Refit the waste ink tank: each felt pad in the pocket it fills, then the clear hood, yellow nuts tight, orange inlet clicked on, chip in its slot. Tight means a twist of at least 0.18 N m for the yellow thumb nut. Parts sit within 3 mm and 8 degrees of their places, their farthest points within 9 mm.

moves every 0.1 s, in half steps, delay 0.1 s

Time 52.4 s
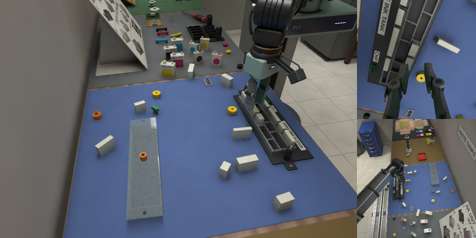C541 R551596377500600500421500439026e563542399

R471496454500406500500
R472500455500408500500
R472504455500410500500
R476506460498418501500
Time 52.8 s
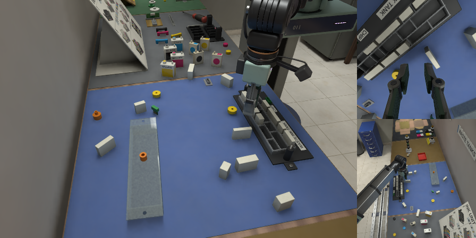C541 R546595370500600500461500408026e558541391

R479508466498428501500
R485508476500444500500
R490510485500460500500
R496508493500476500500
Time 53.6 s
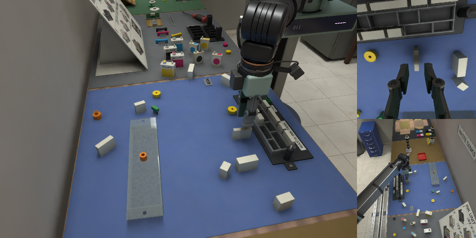C541 R542598363500600500512500401026e554543385

hold
R500518500500502500500
R500536500
R500550500500502500500
R500550500
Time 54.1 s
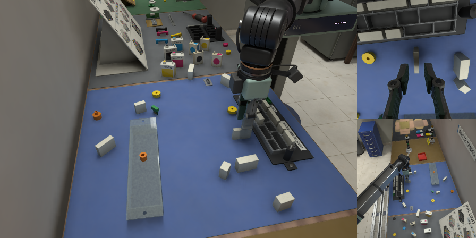C541 R542601363500600500512500401026e554545385

R500540500
R500530500500500500481
R500518500
hold
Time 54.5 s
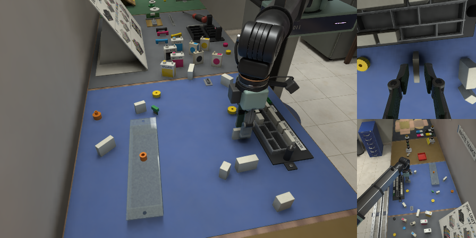C541 R542607363500600500511500401026e555551385

hold
hold
hold
hold
R500502500500500500497
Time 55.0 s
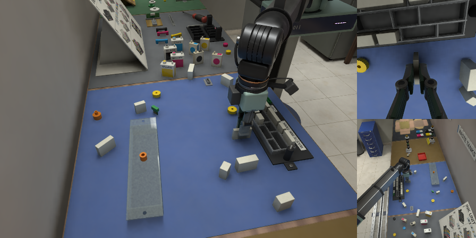C541 R542608363500600500511500401008e555552385

hold
hold
R500478500
R500452503500504500500
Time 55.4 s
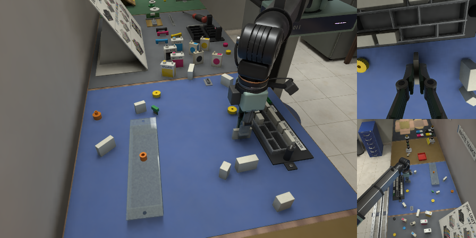C541 R542608363500600500511500401007e555552385

R506424513500520500500
R515412530500540500500
R526424549500564500500
R537444565500580500500
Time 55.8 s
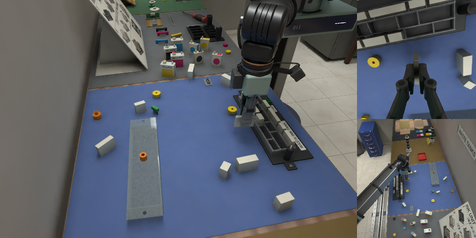C541 R543597366500600500499500400007e555544386

R542468577500592500500
R546482582500596500500
R547492586500596500500
R547498586500596500500
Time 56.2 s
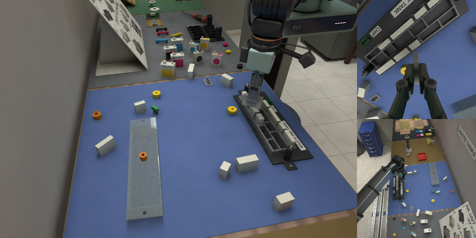C541 R550591378500600500451500413007e561537398

R547502586500596500500
R546506585502596499500
R541512576502588499500
R535520562502576499500
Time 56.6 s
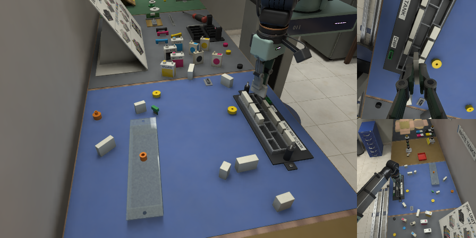C541 R558591391500600500414500449007e569538411

R523524543500560500500
R514526525500544500500
hold
R503510503500512500500
